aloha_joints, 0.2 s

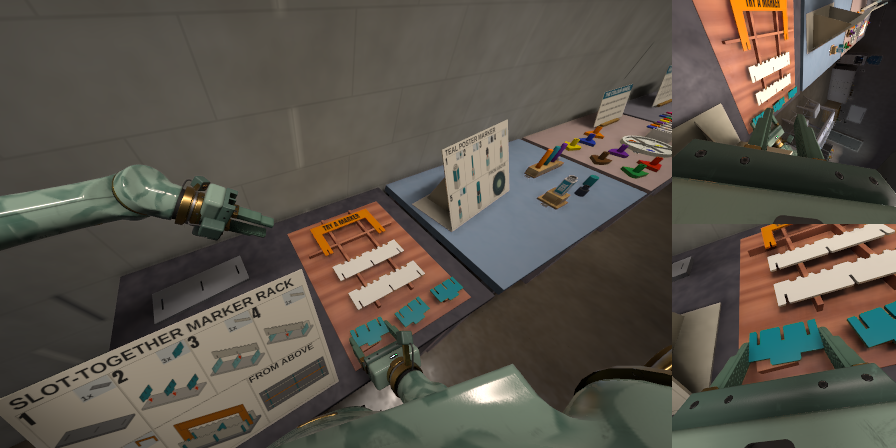R joints -26 32 -39 121 -36 -49 -100, 284 -157 19, 82 13 -56, 16 -99 -1, 91. L joints 97 41 -106 97 -51 45 2, 477 43 278, -3 -81 -58, -18 -57 80, 30. Torso joints 396. Base. Camera 124 -21 629, 66 -18 -72, -26 -97 0
[1.687, 0.714, -1.851, 1.688, -0.895, 0.790, 0.038, 0.27, -0.447, 0.558, -0.687, 2.114, -0.628, -0.859, -1.737, 0.83, 0.396, 0.000, 0.000, 0.000]

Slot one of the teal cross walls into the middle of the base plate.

[1.658, 0.647, -1.823, 1.612, -0.876, 0.872, -0.033, 0.27, -0.449, 0.586, -0.684, 2.199, -0.557, -0.905, -1.780, 0.75, 0.396, 0.000, 0.000, 0.000]
